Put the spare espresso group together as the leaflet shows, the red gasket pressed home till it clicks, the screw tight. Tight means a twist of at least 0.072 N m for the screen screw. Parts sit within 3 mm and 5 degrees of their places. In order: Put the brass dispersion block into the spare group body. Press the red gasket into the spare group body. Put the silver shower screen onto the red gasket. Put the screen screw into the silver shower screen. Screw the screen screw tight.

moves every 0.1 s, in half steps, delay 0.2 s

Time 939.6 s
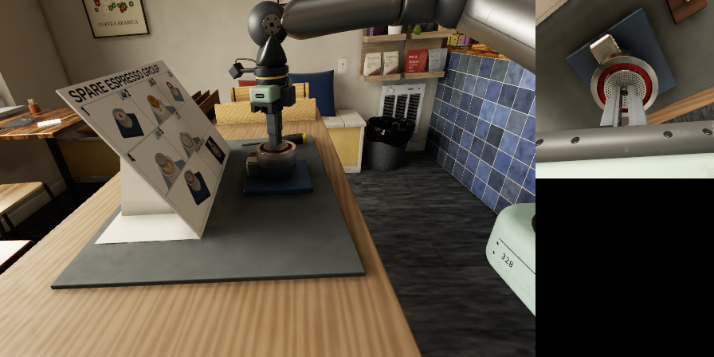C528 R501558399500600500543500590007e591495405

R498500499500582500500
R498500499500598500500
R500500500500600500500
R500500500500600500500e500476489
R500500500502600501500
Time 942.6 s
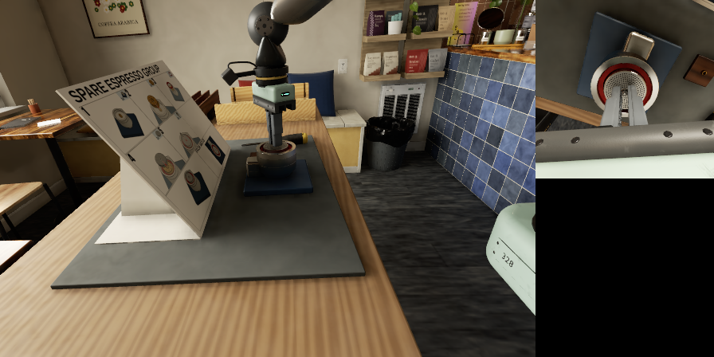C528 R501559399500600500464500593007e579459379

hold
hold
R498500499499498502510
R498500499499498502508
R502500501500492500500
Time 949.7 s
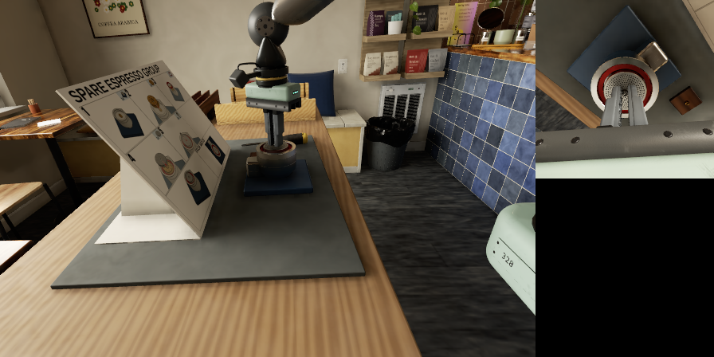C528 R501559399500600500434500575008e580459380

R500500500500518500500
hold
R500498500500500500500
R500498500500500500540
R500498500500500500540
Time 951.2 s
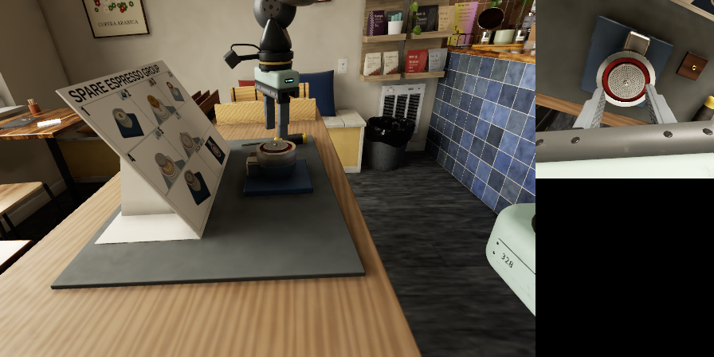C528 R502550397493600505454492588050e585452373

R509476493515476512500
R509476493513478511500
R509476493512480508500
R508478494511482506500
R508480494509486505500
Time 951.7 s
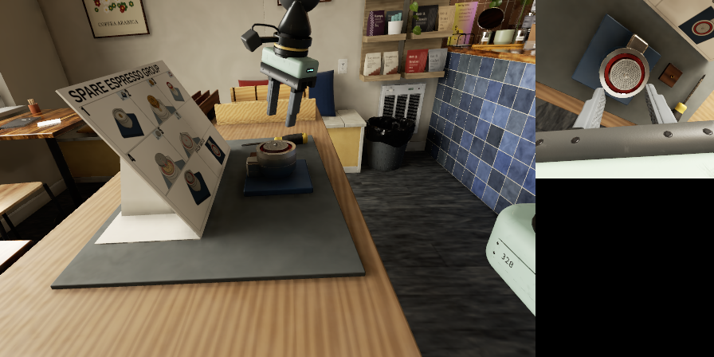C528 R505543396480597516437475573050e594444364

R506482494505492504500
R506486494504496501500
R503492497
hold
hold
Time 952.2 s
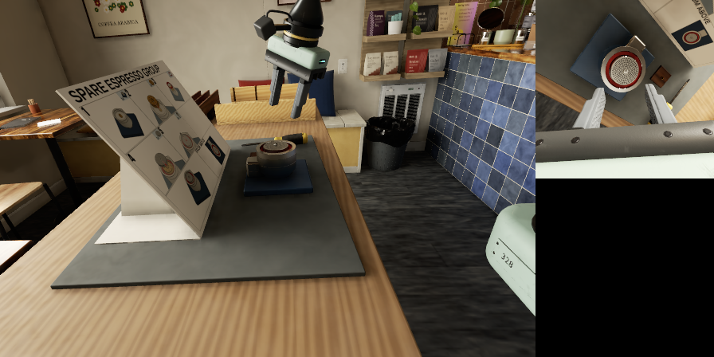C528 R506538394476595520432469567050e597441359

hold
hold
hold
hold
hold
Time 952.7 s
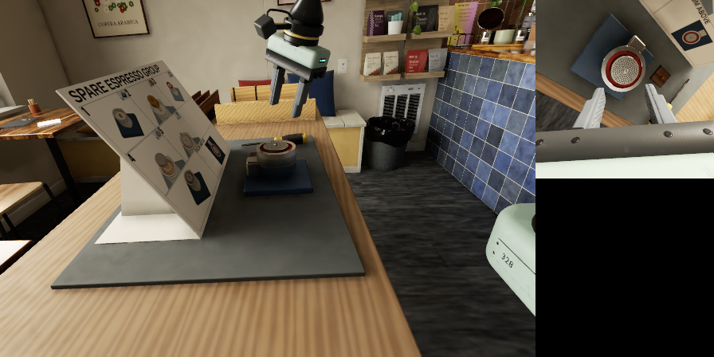C528 R506538394476595519432469567050e597441359

hold
hold
hold
hold
hold
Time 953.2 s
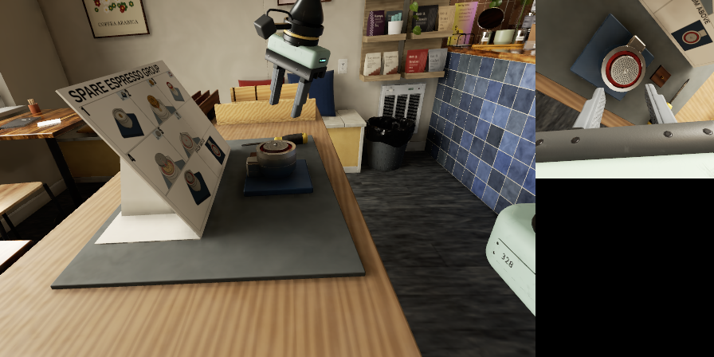C528 R506538394476595519432469567050e597441359

done
